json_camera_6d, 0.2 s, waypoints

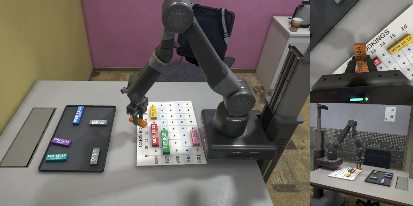R -82 87 1200, -1 77 64, 56 -52 64, 31. Base. Camera 932, 1 -77 -64
{"arm": {"position": [-0.082, 0.087, 1.200], "rotation": [-0.825, -0.371, 0.426, 0.565, -0.524, 0.638], "gripper": 0.031}, "base": [0.000, 0.000, 0.000]}

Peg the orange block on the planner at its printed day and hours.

{"arm": {"position": [-0.027, 0.076, 1.214], "rotation": [-0.543, -0.537, 0.646, 0.840, -0.348, 0.417], "gripper": 0.021}, "base": [0.000, 0.000, 0.000]}
